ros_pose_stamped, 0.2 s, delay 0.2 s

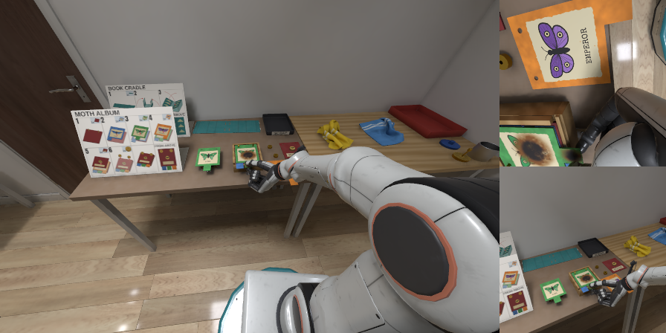R 566 194 51, 59 79 -15, -8 -12 -99, 4, tips 21 48 177, 22 85 178, 9 62 105, -14 58 94, -31 55 84. Base. Camera 22 161 594, 71 4 -70, 6 -100 0
pose: {position: {x: 0.5663, y: 0.1943, z: 0.0515}, orientation: {x: -0.719, y: 0.235, z: -0.208, w: 0.620}}
gripper: {position: 0.0043}
thumb: {thumb_x: 0.0213, thumb_y: 0.0478, thumb_z: 0.1766}
index: {index_x: 0.0221, index_y: 0.0851, index_z: 0.1779}
middle: {middle_x: 0.0091, middle_y: 0.0616, middle_z: 0.1049}
ring: {ring_x: -0.0140, ring_y: 0.0576, ring_z: 0.0935}
little: {little_x: -0.0305, little_y: 0.0552, little_z: 0.0843}
base: {forward: 0.0000, left: 0.0000, turn_left: 0.000}

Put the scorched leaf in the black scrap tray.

pose: {position: {x: 0.5658, y: 0.1943, z: 0.0513}, orientation: {x: -0.718, y: 0.234, z: -0.210, w: 0.621}}
gripper: {position: 0.0000}
thumb: {thumb_x: 0.0213, thumb_y: 0.0528, thumb_z: 0.1766}
index: {index_x: 0.0221, index_y: 0.0811, index_z: 0.1779}
middle: {middle_x: 0.0089, middle_y: 0.0619, middle_z: 0.1054}
ring: {ring_x: -0.0140, ring_y: 0.0576, ring_z: 0.0936}
little: {little_x: -0.0303, little_y: 0.0553, little_z: 0.0843}
base: {forward: 0.0001, left: 0.0000, turn_left: 0.000}
